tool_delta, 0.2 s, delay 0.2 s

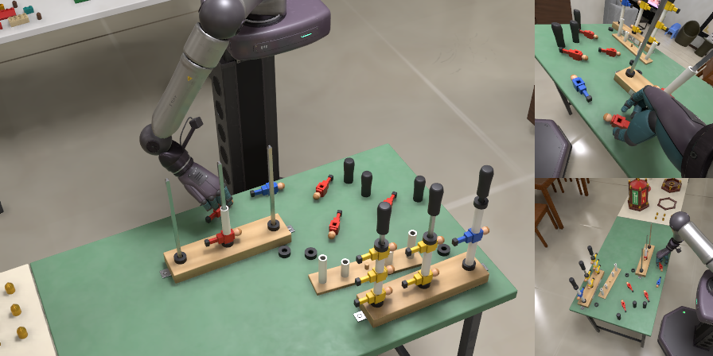R -174 1421 1460, 21 95 23, 75 0 -66, 21, tips 15 22 125, 15 72 126, 7 44 74, -10 40 66, -22 39 60. Base. Camera 1464, -3 68 73, 100 4 0

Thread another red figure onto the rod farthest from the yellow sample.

R492501523500500500488t500509500i500491500m500500500r500500500l500500500 B500500500
